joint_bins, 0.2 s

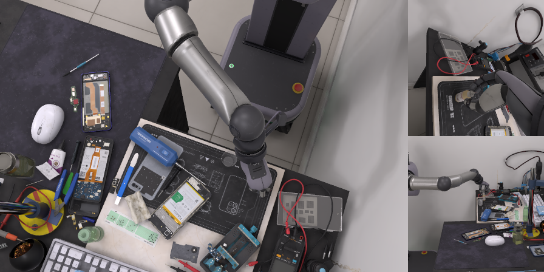R joints 94 24 83 83 79 51 -154, 581 57 66, 0 0 -100, 78 63 0, 23, tips 13 22 104, 20 58 105, 5 57 105, -8 35 51. Torso joints 625. Camera 718 -20 912, -22 -9 -97, -35 94 -1

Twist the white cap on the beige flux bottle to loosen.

128 128 128 128 128 128 128 85 127 126 128 128 128 128 128 129 128 128 128 129 128
